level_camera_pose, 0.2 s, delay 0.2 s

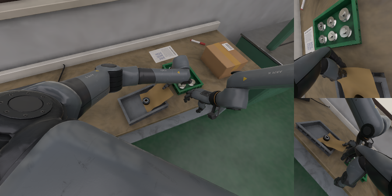R 236 577 302, -1 100 1, -56 -1 83, 60, tips 17 8 124, 27 85 125, 6 85 125, -16 85 121. L 117 654 470, -51 81 -28, -36 -50 -79, 0, tips 13 -38 124, 24 -49 124, 6 -45 63, -14 -43 57. Camera 1545, 0 86 51, 100 0 0
R559644325499600501444499583060t500500500i500500500m500500500r500500500 L529663368449581472464450421000t500500500i500500500m500500500r500500500

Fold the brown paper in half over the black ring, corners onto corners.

L530663368449582472463450421001t505484495i499514494
